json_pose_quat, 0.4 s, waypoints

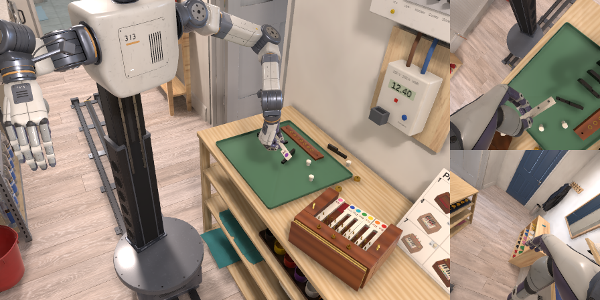R 390 -410 577, 0 0 -100, 94 -34 0, 96, tips 15 -12 123, 21 106 124, 4 106 125, -13 107 122, -28 104 102. L 389 380 189, 26 64 -72, 30 66 69, 7, tips 15 -34 124, 23 -56 125, 6 -57 125, -10 -42 56, -22 -42 51. Base. Camera 1105 -556 1056, -58 53 -61, 67 74 0
{"right": {"position": [0.390, -0.410, 0.577], "rotation": [0.000, 0.819, 0.574, -0.001], "gripper": 0.096, "thumb": [0.015, -0.012, 0.123], "index": [0.021, 0.106, 0.124], "middle": [0.004, 0.106, 0.125], "ring": [-0.013, 0.107, 0.122], "little": [-0.028, 0.104, 0.102]}, "left": {"position": [0.389, 0.380, 0.189], "rotation": [0.066, 0.192, 0.908, 0.367], "gripper": 0.007, "thumb": [0.015, -0.034, 0.124], "index": [0.023, -0.056, 0.125], "middle": [0.006, -0.057, 0.125], "ring": [-0.010, -0.042, 0.056], "little": [-0.022, -0.042, 0.051]}, "base": [0.000, 0.000, 0.000]}

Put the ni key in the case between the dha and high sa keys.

{"right": {"rotation": [0.000, 0.819, 0.574, 0.000]}, "left": {"position": [0.491, 0.358, 0.189], "rotation": [-0.052, -0.109, 0.923, 0.366], "gripper": 0.000, "thumb": [0.017, -0.051, 0.118], "index": [0.022, -0.048, 0.122], "middle": [0.005, -0.049, 0.122], "little": [-0.021, -0.041, 0.051]}}
